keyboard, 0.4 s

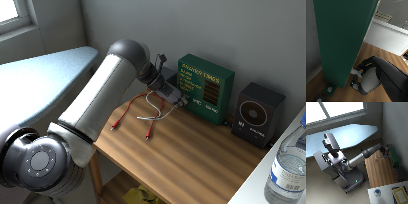R 90 673 823, 38 87 33, 66 0 -75, 1, tips 13 30 90, 15 51 92, 5 37 56, -8 35 50. Base. Camera 1473, -1 63 78, 100 1 0

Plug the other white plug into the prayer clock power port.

> z18 thumb 0 -6 0 index -1 5 0 middle 0 -1 5 ring 0 0 4
